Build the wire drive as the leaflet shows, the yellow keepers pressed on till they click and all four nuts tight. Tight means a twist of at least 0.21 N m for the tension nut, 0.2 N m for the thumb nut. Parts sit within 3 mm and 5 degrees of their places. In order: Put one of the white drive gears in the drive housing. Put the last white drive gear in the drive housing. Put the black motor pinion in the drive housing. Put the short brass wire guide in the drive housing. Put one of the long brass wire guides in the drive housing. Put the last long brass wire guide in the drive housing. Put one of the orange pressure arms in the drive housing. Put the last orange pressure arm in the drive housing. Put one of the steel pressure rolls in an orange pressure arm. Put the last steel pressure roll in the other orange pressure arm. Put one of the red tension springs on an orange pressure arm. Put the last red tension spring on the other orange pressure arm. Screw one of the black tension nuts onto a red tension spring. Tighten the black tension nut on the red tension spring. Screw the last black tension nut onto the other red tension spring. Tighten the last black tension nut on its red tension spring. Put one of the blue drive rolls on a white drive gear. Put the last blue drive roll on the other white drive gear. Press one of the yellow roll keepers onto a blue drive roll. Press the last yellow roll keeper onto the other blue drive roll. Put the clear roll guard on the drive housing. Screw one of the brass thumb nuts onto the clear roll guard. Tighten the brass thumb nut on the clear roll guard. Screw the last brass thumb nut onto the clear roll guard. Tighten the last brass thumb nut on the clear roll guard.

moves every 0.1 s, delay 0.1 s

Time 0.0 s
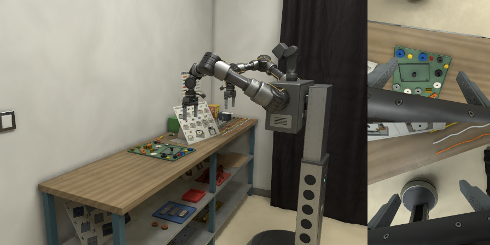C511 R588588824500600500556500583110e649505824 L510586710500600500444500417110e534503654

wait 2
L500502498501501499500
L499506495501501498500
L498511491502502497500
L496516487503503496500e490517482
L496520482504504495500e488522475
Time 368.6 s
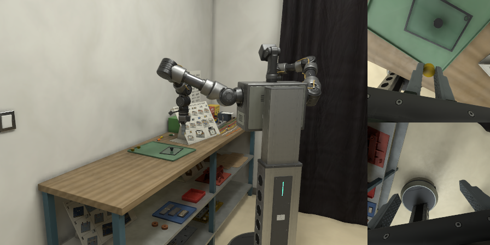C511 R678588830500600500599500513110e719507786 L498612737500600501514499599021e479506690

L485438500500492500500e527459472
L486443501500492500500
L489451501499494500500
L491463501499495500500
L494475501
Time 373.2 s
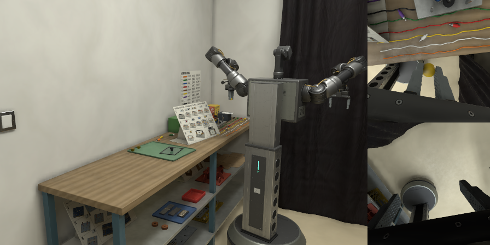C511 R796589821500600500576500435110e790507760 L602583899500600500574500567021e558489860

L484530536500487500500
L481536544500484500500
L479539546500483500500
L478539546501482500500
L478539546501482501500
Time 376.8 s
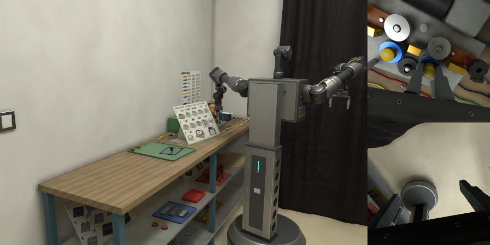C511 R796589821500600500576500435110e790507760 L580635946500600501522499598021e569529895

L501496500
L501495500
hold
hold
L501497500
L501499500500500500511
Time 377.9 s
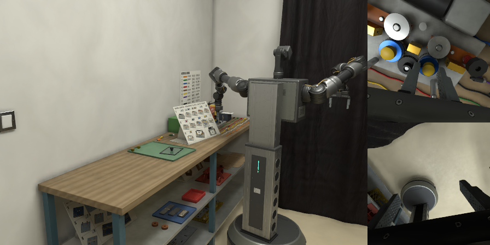C511 R796588821500600500576500435110e790507760 L581634946500600500522500598032e569528895

L501474498500501500506
L507461488500511500500
L512456475500522500500
L519460462500535500500e489460475
L523467452500544501500
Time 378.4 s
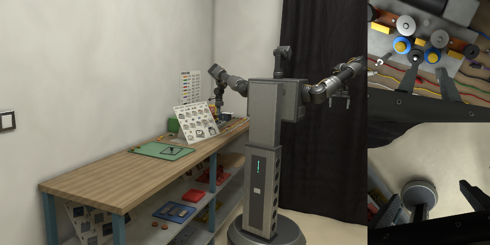C511 R796589821500600500576500435110e790507760 L584619941501600501540499591038e565515887

L526472448499548501500
L527473447499549500500
L527473447499550500500
L526473447499549500500
L526474449499548500500
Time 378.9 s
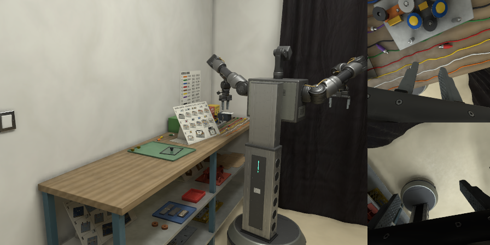C511 R796588821500600500576500435110e790507760 L596605916500600501594500533038e563498874

L525475452499546500500
L521479459499539500500
L517483467499531500500
L512489477499522500500
L508493485499514500500
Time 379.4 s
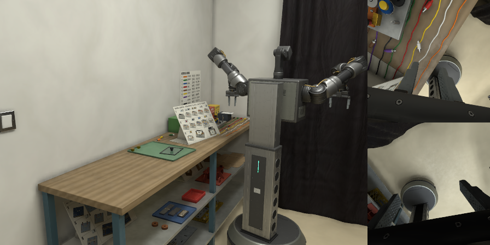C511 R796588821500600500576500435110e790507760 L607594895500600501595500468038e565488865

L504497493499507500500
hold
hold
hold
B498500503
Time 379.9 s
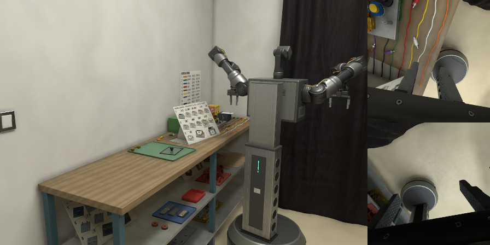C511 R796588821500600500576500435110e790507760 L608593893500600500591500460038e565487864

B492500512
B483500525
R497498499 L497499498 B474499539
R495497499 L495499497 B466498551
L495499497 B458498561
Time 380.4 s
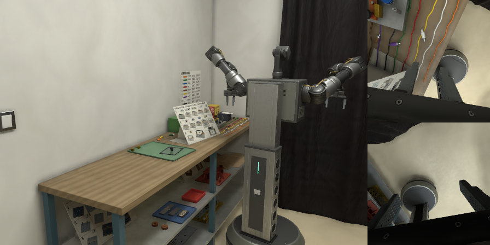C511 R786589827500600500581500442110e783507768 L592593882499600500595500468038e548487846

B453497567
B450497573
R501500499 L501499498501499500500 B448496578
B446496578
R499499499 B448496576
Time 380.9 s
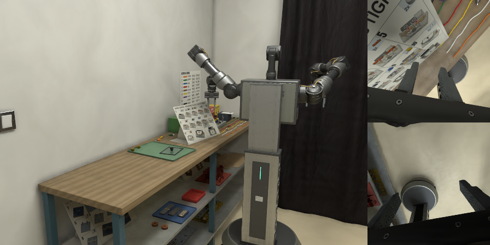C511 R749589839500600500593500464110e761507781 L547593841500600500600500494038e514487793

B451497571
B456497565
B462498556
B470498545
R502501501 B478499531
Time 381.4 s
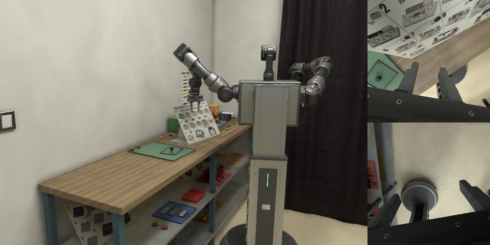C511 R714588839500600500599500487110e742507787 L518593795500600501598500518038e497487744

L501500503 B488499518
R503502502 L502500503499501500500
L503500504
hold
R500500500
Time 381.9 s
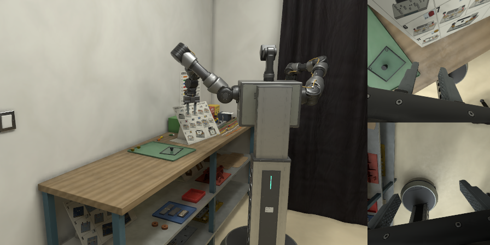C511 R709589839500600500600500491110e740507786 L515593787500600500598500521038e496487738

hold
hold
hold
hold
L495508493500501500500
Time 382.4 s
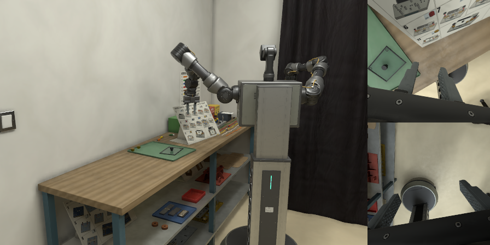C511 R708588839500600500600500492110e739507787 L514593786500600500598500521038e496487738

L487517483500503500500
L478529470500505500500
L471536463500506500500
L468542459500507500500e478529470
L468543458500507500500e482526470
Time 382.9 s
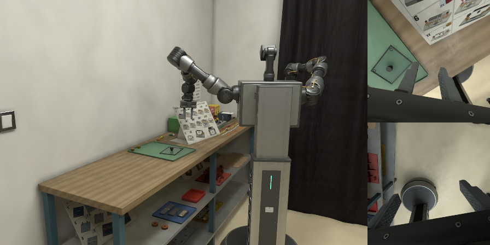C511 R708588839500600500600500492110e739507787 L505605775500600500599500514038e486498728

L469542458500507501500e487522472
L468542457500507501500e489520475
L467543457500507501500e491519479
L468541458500507500500
L471537462500506500500
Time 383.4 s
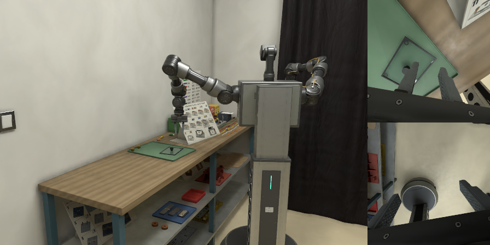C511 R708588839500600500600500492110e739507787 L489627754501600500600499502038e481508716

L476531468500505501500
L483522477500504501500
L490513485
L495506493
hold
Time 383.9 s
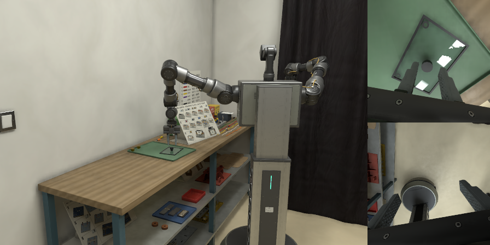C511 R708588839500600500600500492110e739507787 L480639742500600500600500495038e479513713

hold
hold
L500502500500510500500
L500505500500518500500
L501511500500517500500
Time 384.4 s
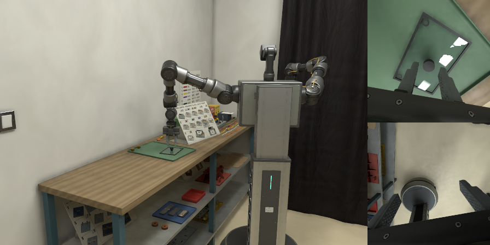C511 R708588839500600500600500492110e739507787 L480640742500600500599500483038e478514714

L501516500500510500500
L500516499500505500500
L500511500
L500505500
L500502500
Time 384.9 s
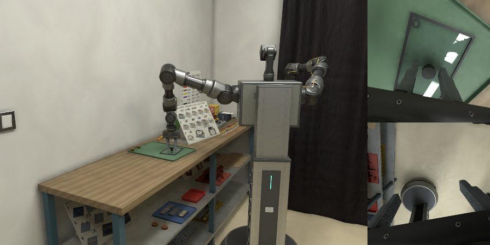C511 R708588839500600500600500492110e739507787 L480646742500600500597500474038e476519716

hold
hold
hold
L500500500500500500462
hold
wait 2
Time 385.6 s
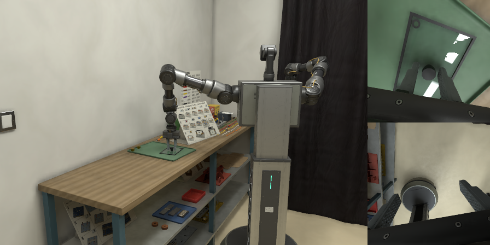C511 R708588839500600500600500492110e739507787 L480646742500600500597500474024e476519716

hold
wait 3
L500488500
L500474501500498500500
L497456506500492500500
L494446514500483500500
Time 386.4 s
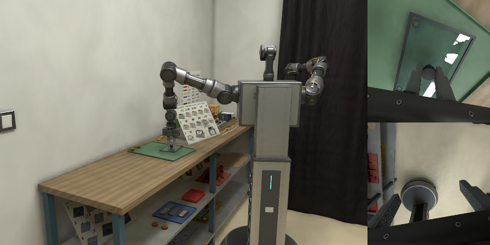C511 R708588839500600500600500492110e739507787 L479637743500600500598500478023e479512714

L490441523499474500500
L488443530499467500500
L488445533500464500500
L488445534500463500500
L490444533500463500500
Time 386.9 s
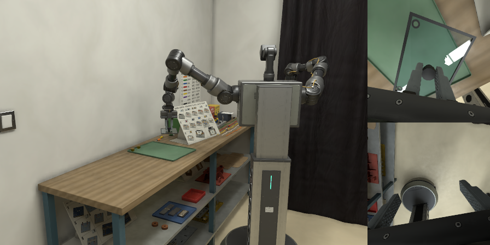C511 R708588839500600500600500492110e739507787 L474609757500600500595500531023e489495714

L491444534500463500500
L493444535501463500500
L494446536500463500500e511486514
L495449538500460500500e503495517
L496455542500456500500
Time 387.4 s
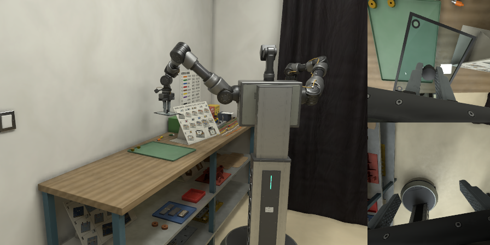C511 R708589839500600500600500492110e739507787 L470582774500600500557500582023e495487720

L498470546500452500500
L500487547500451499500
L502498544500455500500
L503501537500461500500
L503501526500472500500
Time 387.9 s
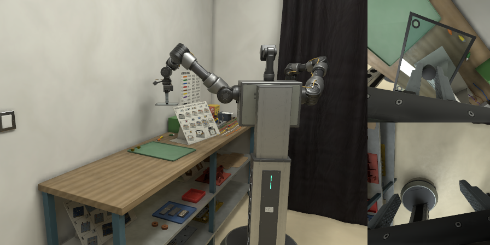C511 R708589839500600500600500492110e739507787 L471574796500600499483501599023e494489738

L502499516501482500500
L502499507501492500500
hold
hold
L500500500500500500500
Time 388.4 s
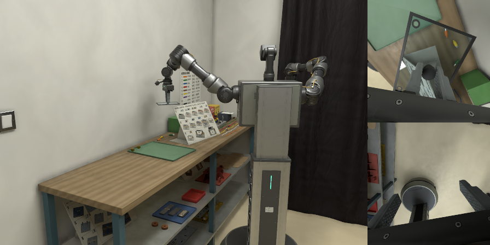C511 R708588839500600500600500492110e739507787 L471574800500600500467500594023e493490741

hold
B502500497
L500499499 B509500487
B518500473
R503502503 L503499504 B528499463
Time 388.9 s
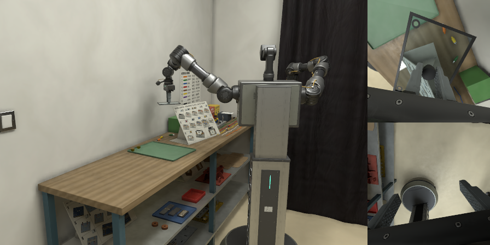C511 R715587837500600500599500486110e744507784 L476574810501600501472500596023e496490752

R504504504 B537499455
L503500505 B544499446
R502501501 B549498437
L501499500 B552498428
B552498427
